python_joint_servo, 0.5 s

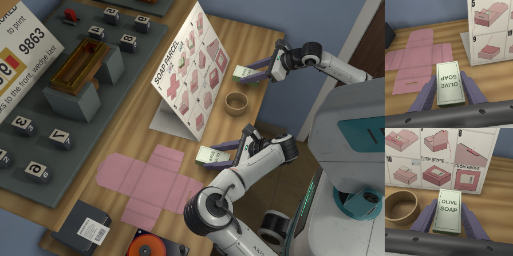R joints -23 64 41 124 -111 68 10, 473 -446 63, 74 8 -67, 11 -99 0, 56. L joints 109 -8 -100 109 -116 99 124, 436 -68 64, 74 11 -67, 14 -99 0, 56. Torso joints 203. Base. Camera 262 387 980, 26 -48 -84, -89 -46 -1
right.servo_j([-0.396, 1.120, 0.722, 2.160, -1.934, 1.195, 0.181])
right.gripper.move(0.056)
left.servo_j([1.903, -0.142, -1.748, 1.895, -2.024, 1.735, 2.163])
left.gripper.move(0.056)
torso.move(0.203)
base.move(0.000, 0.000, 0.000)

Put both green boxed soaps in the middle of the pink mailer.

right.servo_j([-0.396, 1.120, 0.723, 2.160, -1.934, 1.196, 0.181])
right.gripper.move(0.051)
left.servo_j([1.943, 0.186, -1.799, 2.004, -2.086, 1.601, 1.987])
left.gripper.move(0.051)
